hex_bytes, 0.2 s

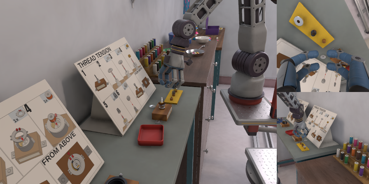R 100 409 933, -30 94 -15, 45 0 -89, 18, tips 18 -17 131, 18 17 131, -18 17 131, -18 -17 131. Base. Camera 484, -3 41 91, 100 7 0

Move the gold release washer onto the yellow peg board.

6309658047E37E17A3DC5800800800800800800800800800800800800800800800
